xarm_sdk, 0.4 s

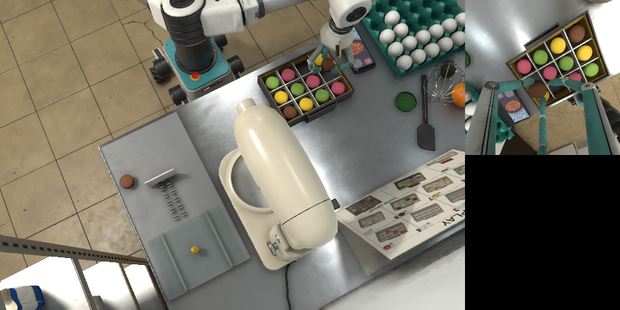R 564 215 105, 0 -1 -100, -89 -46 1, 41, tips 0 -28 199, 20 12 198, -26 16 200. Base. Camera 966 -275 1189, -26 11 -96, 48 87 -3
arm.set_servo_cartesian([564.1, 215.2, 105.1, 179.6, -0.3, -62.3])
arm.set_gripper_position(201)
arm.move_thumb(0.0, -27.9, 199.0)
arm.move_index(20.1, 12.2, 198.2)
arm.move_middle(-25.5, 15.7, 199.6)
base.move(0.0, 0.0, 0.0)

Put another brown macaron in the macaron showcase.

arm.set_servo_cartesian([566.2, 228.1, 81.7, 180.1, 0.1, -61.8])
arm.set_gripper_position(130)
arm.move_thumb(0.0, -23.9, 198.3)
arm.move_index(19.8, 12.1, 198.1)
arm.move_middle(-20.8, 10.8, 198.5)
